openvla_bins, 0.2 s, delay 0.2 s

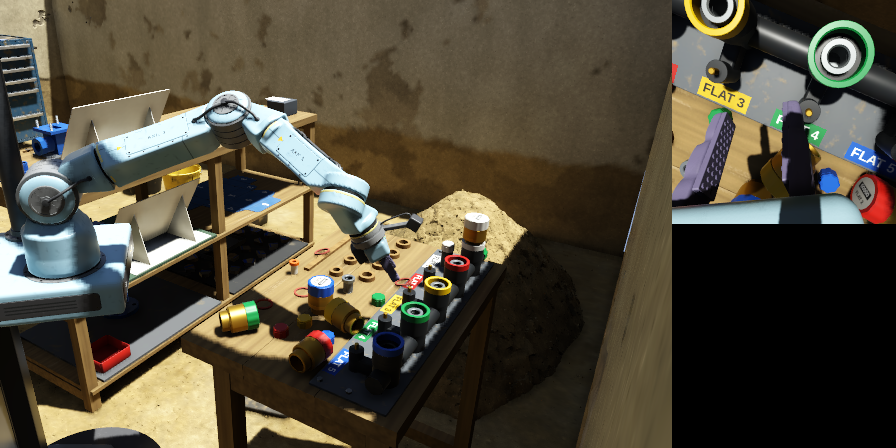R 112 98 1091, 51 78 37, 5 40 -91, 39. Base. Camera 674, 3 -91 -41

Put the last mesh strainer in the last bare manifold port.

108 121 158 130 128 127 138 128 128 128
